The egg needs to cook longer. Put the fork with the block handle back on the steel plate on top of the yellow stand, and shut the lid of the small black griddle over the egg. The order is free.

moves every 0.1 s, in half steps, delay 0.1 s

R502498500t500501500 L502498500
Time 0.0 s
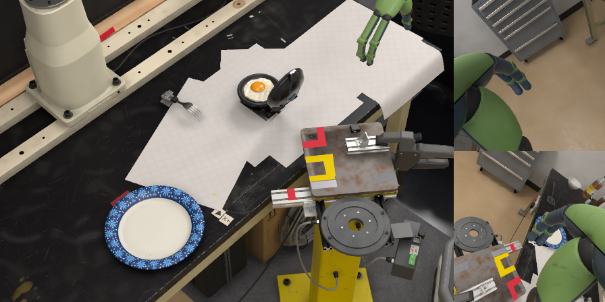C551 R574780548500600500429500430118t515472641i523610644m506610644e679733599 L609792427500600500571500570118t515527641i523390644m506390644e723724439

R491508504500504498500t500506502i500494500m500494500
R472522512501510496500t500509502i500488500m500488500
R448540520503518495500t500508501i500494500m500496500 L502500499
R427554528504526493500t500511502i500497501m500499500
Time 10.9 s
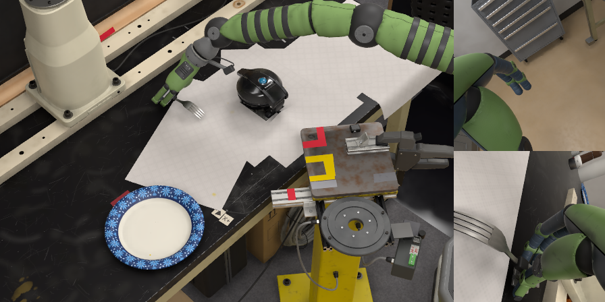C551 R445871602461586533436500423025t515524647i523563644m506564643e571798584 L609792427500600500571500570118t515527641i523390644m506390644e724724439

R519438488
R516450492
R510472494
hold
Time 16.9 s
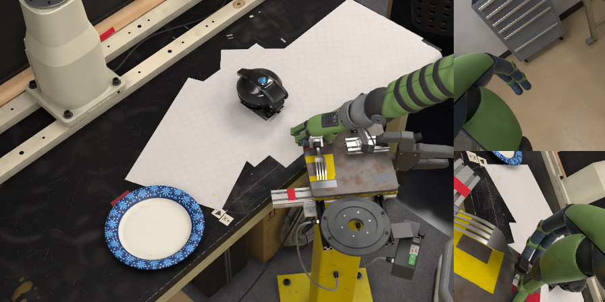C551 R541856542495592538400494503055t515507646i523578644m506576644e632737499 L609792427500600500571500570118t515527641i523390644m506390644e724724439

Rt501488497
Rt500497499i500498500
Rt500504501
Rt499506501
hold
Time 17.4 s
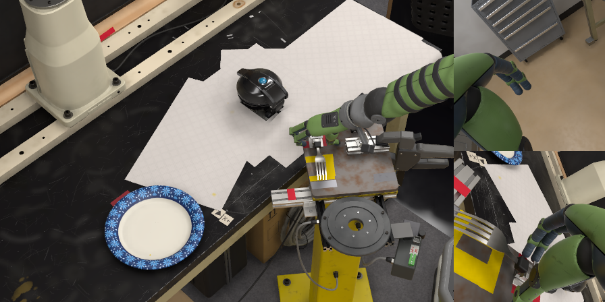C551 R541856542495592538400494503063t515500645i523577644m506578644e632737499 L609792427500600500571500570118t515527641i523390644m506390644e724724439

hold
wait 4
R500500500
hold
hold
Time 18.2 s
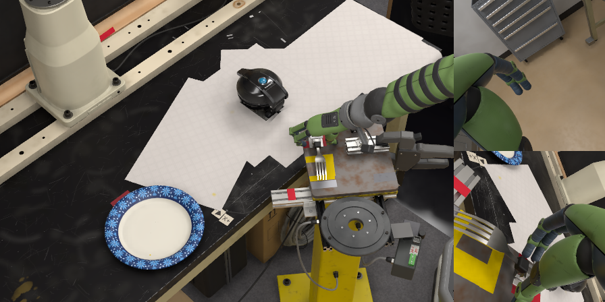C551 R541856542495592538400494503059t515504645i523577644m506578644e631737499 L609792427500600500571500570118t515527641i523390644m506390644e724724439

Rt501501500
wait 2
R501474502t501494499i500506500m500506500
R501446502t501489498i500509500m500509500
R496416501
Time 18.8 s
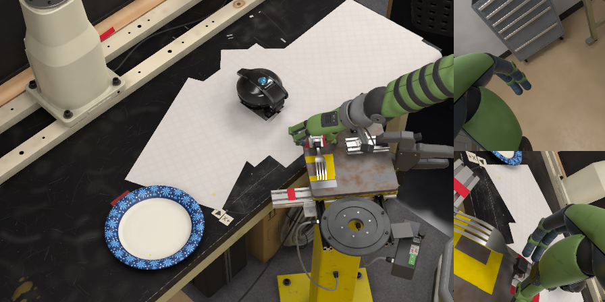C551 R540850543495592538400494503073t516497644i523584644m506585644e634737498 L609792427500600500571500570118t515527641i523390644m506390644e724724439

R490402500t499496499
R480392499e548490495
R473388500e539492499
R473402500500500500500e527494500
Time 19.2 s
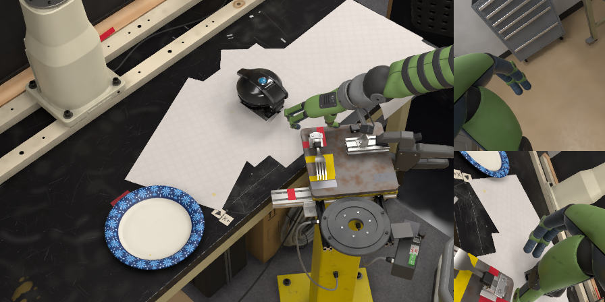C551 R537834542495592538400494503076t515495644i523586644m506587644e643734498 L609792427500600500571500570118t515527641i523390644m506390644e723724439

R480424499
R490456500
hold
hold
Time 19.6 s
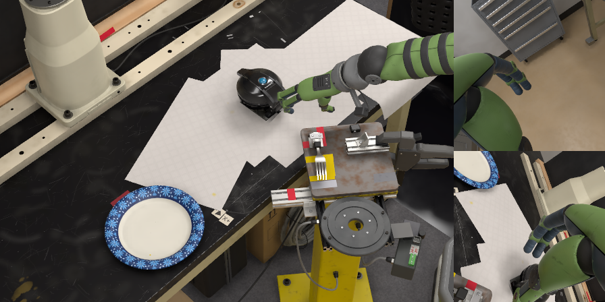C551 R535824542495592538400494503076t515495644i523586644m506587644e646734498 L609792427500600500571500570118t515527641i523390644m506390644e723724439

hold
hold
hold
hold
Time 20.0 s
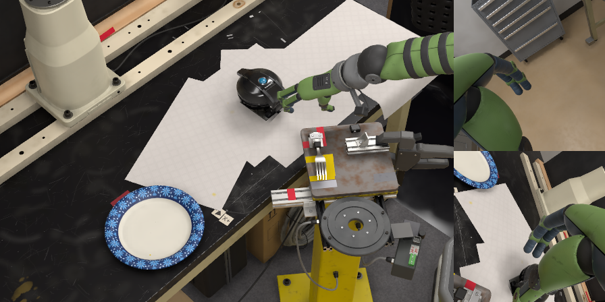C551 R535824542495592538400494503076t515495644i523586644m506587644e646734498 L609792427500600500571500570118t515527641i523390644m506390644e724724439

hold
hold
hold
hold
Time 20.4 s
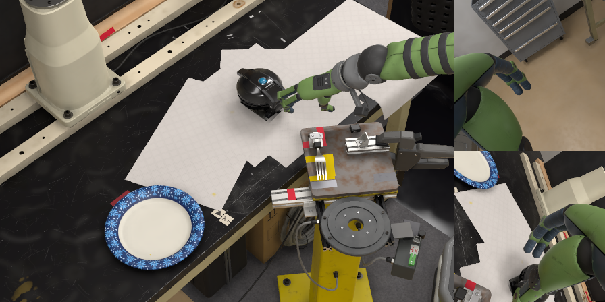C551 R535825542495592538400494503076t515495644i523586644m506587644e646734498 L609792427500600500571500570118t515527641i523390644m506390644e724724439

done
